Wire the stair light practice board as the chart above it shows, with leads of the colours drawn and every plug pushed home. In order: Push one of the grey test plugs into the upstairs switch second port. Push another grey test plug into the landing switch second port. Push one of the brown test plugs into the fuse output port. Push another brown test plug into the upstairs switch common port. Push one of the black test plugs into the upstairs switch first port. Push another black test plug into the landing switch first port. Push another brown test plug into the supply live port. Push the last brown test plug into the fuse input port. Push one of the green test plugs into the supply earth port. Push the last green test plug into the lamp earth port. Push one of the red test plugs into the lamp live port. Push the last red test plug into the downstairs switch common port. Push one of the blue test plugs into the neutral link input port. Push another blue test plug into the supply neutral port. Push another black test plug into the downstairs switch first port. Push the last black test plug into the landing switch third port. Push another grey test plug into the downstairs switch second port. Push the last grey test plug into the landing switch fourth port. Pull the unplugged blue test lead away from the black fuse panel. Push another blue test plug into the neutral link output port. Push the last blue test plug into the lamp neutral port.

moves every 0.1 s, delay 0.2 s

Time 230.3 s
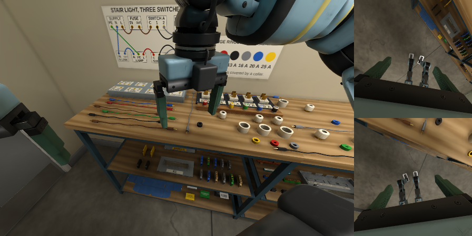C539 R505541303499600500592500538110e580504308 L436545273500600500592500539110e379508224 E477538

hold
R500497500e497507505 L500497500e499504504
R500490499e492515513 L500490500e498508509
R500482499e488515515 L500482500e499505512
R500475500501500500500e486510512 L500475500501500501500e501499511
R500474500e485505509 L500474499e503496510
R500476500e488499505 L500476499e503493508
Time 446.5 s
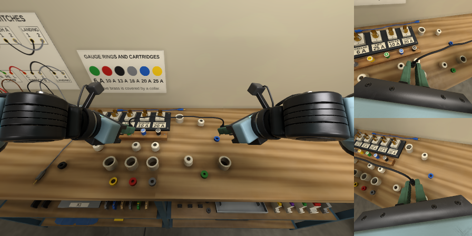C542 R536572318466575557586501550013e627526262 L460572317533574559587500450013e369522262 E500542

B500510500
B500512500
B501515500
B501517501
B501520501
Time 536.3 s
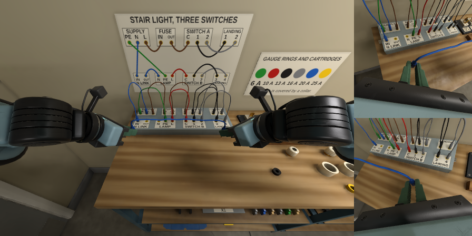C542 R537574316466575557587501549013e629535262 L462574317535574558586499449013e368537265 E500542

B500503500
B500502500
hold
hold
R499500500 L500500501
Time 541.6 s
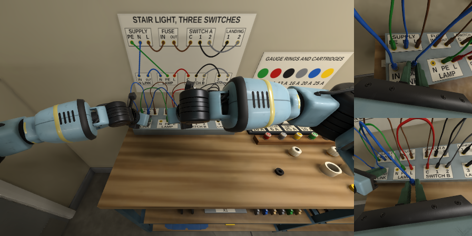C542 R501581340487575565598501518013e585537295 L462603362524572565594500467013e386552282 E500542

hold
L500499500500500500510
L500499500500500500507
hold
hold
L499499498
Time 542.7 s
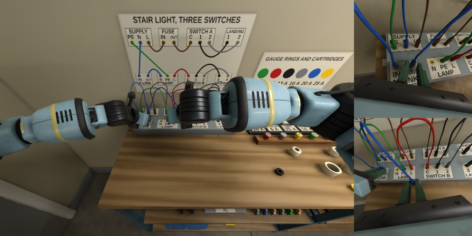C542 R501581341487575565598501518013e585537295 L461600360524572565594500466020e384550281 E500542

R486504508 L490474476498502501500e484482487
R479505512 L488476474497504503500
R472507515 L486480474495507504500
R467510519 L483486473492510506500
R467511522 L481489472491511507500
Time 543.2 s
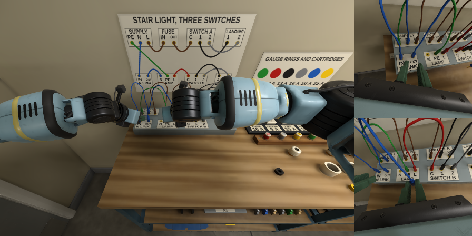C542 R494583345487575565598501518013e575538297 L456588348524575562593501462024e375543274 E500542

R472514523 L481491472490512507500
R480515523 L481493472490513508500
R487516521e482508500 L481493472490513508500
R493515518 L480493472489513508500
R496512514 L479492472489513508500
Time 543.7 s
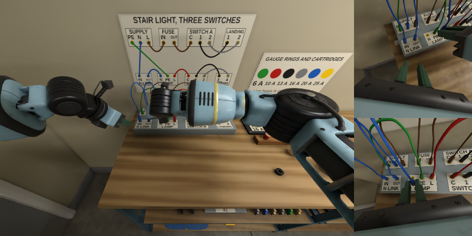C542 R480590357487575565598501518013e560543299 L446582333525587543582505443024e368537265 E500542

R498509510 L480492472490513508500e493490488
R499506506 L480492472490512508500
L483493476491510506500
R500501500 L487496484494507504500
R500500500 L493498492497504503500
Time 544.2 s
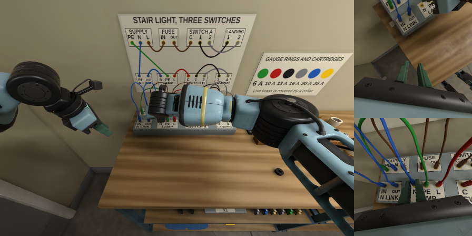C542 R478595362487575565598501518013e556546299 L435578318519596521566503425024e364534259 E500542

L497499497
hold
L500500500
hold
hold
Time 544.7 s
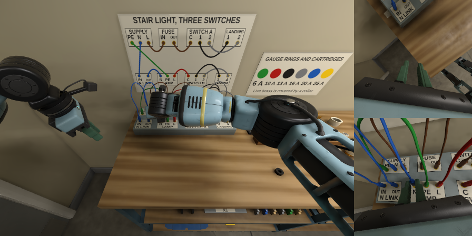C542 R478595362487575565598501518013e556546299 L433577315517597516562502421024e363533258 E500542

R500502500
R501504501501500500500
R501506500
R500506500
R500506500
R500506500
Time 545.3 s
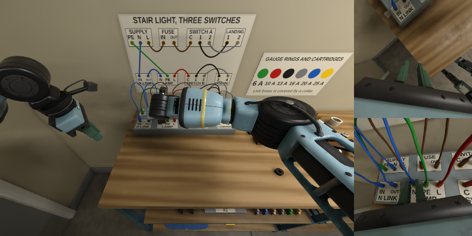C542 R478597362487574566598501518013e557547299 L433577315517597516562502421024e363534258 E500542

R500505500
R500505500
hold
hold
R500502500500500500500
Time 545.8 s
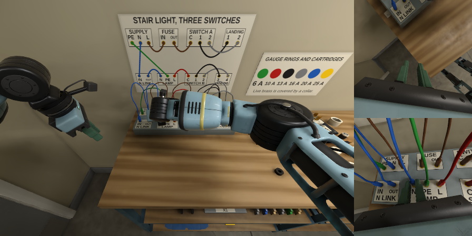C542 R478599363487574566598501518013e557548299 L433577315517597516562502421024e363534258 E500542

hold
R500503500
R500507500
R500512500
R500515500
R500515500
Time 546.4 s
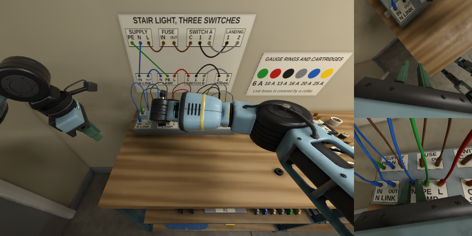C542 R478601363487574566598501518013e556550299 L433577315517597516562502421024e363534258 E500542

R500517501
R500515501
hold
hold
R501511501
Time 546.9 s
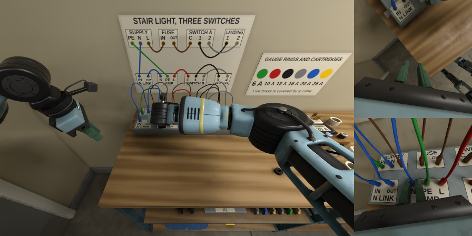C542 R478602363487572568598501518013e556551299 L433577315517597516562502421024e363534259 E500542

R501507501e499498501
R501503501
R500500501
R500499501
hold
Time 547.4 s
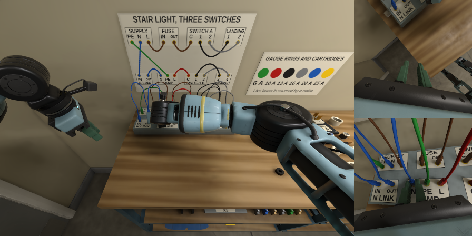C542 R478601362487573567598501519013e557549298 L433576314517597516562502421024e364533258 E500542

hold
R501499500500500500510
R501499500500500500507
hold
hold
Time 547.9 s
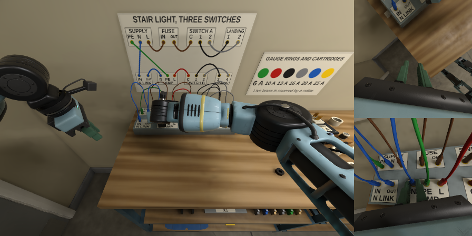C542 R478601362487574566598501518020e557549298 L433576314517597516562502421024e364533258 E500542

R500499499 L500500500500500499540
R500497497 L500499500501498499540
R501492493 L501497499502496498540
R502487489 L502495498504494497540
R504481485500500500504 L503493497506491495535
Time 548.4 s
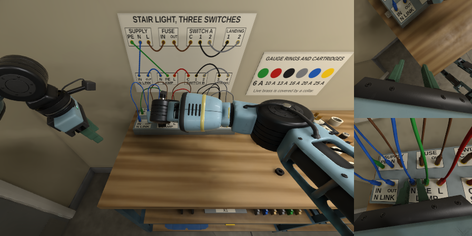C542 R478599361487574566598501519020e557548298 L433576314518597518564502423061e363533257 E500542

R507475480 L503491497507489494500
R512472477499500500540e518481500 L503489497508488493500
R519474476499499500540e524481499 L503489497508487493500
R527478477499498499540e532485497 L503489497508487493500
R536483478498497499540e541487494 L503490497508488493500
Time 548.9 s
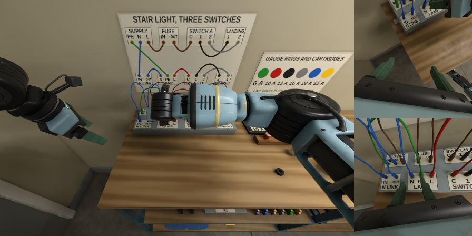C542 R484586350486574566598501519052e567540299 L434571313523591534579503438096e359534250 E500542

R541486478498497499529e546489491 L502490497507489493500
R544489478498496499500e550491487 L502492497506490494500
R545490478498496499500e548493484 L502494498505492496500
R546490479498496499500e549494480 L501496499503495498500
R546491479497496499500e547495477 L500498500502498499500
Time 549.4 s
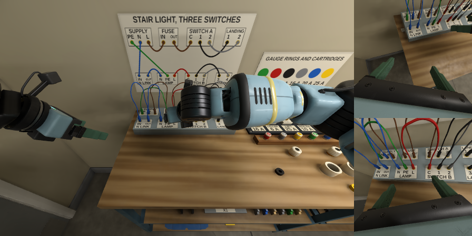C542 R505579338483576563597500526095e591535293 L435566311525583550589500455096e357535244 E500542

R546490479497496499500e546495473 L500499500501499499500
R546490478497496499500e545496469
R546488479498496499500e544497465
R546491479498496499500e543499461
R545490479498496499500 L500500500
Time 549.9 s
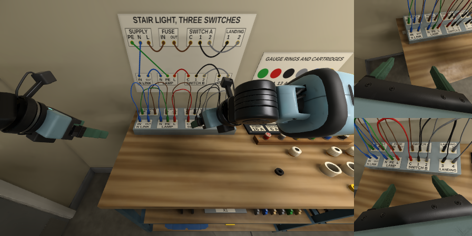C542 R532573325479579558594500534095e616533277 L435566311525582552590500457096e357535243 E500542

R544490479498497499500
R544490479498497499500
R542490480498497499500
R536491483498497499500
R527494487498497499500
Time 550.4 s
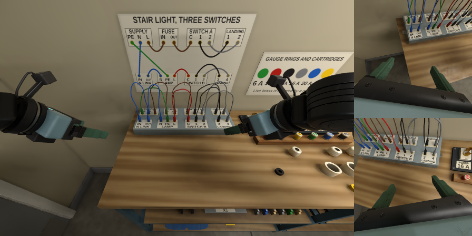C542 R553568315477581554592500539095e635534253 L435566311525582552590500457096e357535243 E500542

R519496492
R511498495
hold
hold
hold
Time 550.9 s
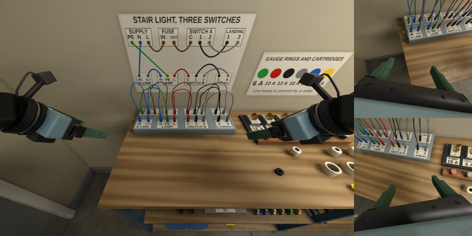C542 R562566310476582552591500542095e640536242 L435566311525582552590500457096e357535244 E500542

hold
hold
hold
hold
hold
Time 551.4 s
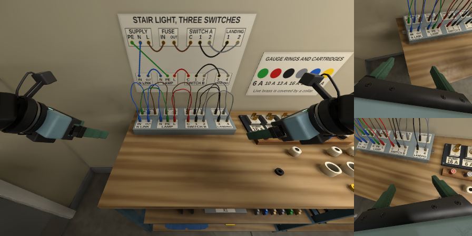C542 R562566310476582552591500541095e640536242 L435566311525582552590500457096e357535244 E500542

hold
hold
hold
hold
hold
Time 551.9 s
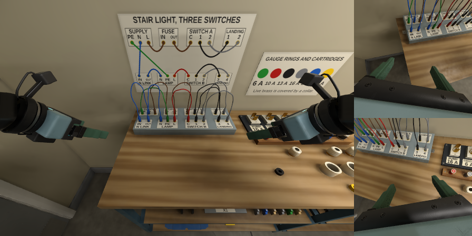C542 R562566310476582552591500541095e640536242 L435566311525582552590500457096e357535244 E500542

done
